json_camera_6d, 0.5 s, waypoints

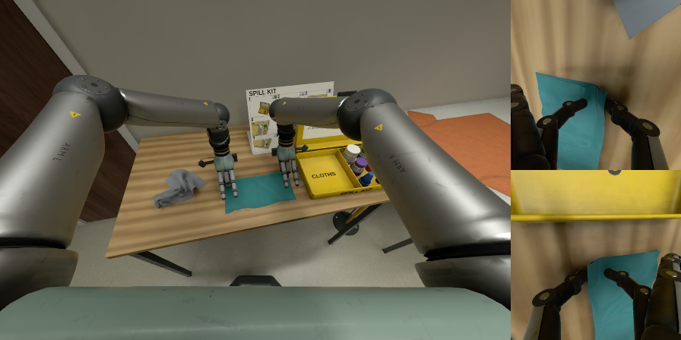R 130 10 775, 5 79 61, 20 59 -79, 23, tips 0 -20 145, 23 97 134, 0 20 146, -23 101 131. L -117 51 736, 6 79 61, -20 -59 79, 24, tips 0 22 145, 23 -102 130, 0 -20 146, -23 -102 130. Base. Head 0 52. Camera 641, 0 -61 -79
{"right": {"position": [0.130, 0.010, 0.775], "rotation": [0.979, -0.162, 0.127, 0.199, 0.586, -0.785], "gripper": 0.023, "thumb": [0.000, -0.020, 0.145], "index": [0.023, 0.097, 0.134], "middle": [0.000, 0.020, 0.146], "ring": [-0.023, 0.101, 0.131]}, "left": {"position": [-0.117, 0.051, 0.736], "rotation": [-0.978, 0.166, -0.125, -0.199, -0.586, 0.786], "gripper": 0.024, "thumb": [0.000, 0.022, 0.145], "index": [0.023, -0.102, 0.130], "middle": [0.000, -0.020, 0.146], "ring": [-0.023, -0.102, 0.130]}, "base": [0.000, 0.000, 0.000], "head": [0.002, 0.906]}

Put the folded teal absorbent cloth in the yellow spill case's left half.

{"right": {"position": [0.126, -0.020, 0.770], "rotation": [0.979, -0.160, 0.125, 0.202, 0.688, -0.698], "gripper": 0.037, "thumb": [0.000, -0.028, 0.145], "index": [0.023, 0.102, 0.129], "middle": [0.000, 0.026, 0.146], "ring": [-0.023, 0.103, 0.128]}, "left": {"position": [-0.122, 0.020, 0.731], "rotation": [-0.978, 0.166, -0.124, -0.205, -0.686, 0.698], "gripper": 0.036, "thumb": [0.000, 0.028, 0.145], "index": [0.023, -0.102, 0.130], "middle": [0.000, -0.026, 0.146], "ring": [-0.023, -0.102, 0.129]}, "base": [0.000, 0.000, 0.000], "head": [0.002, 0.906]}
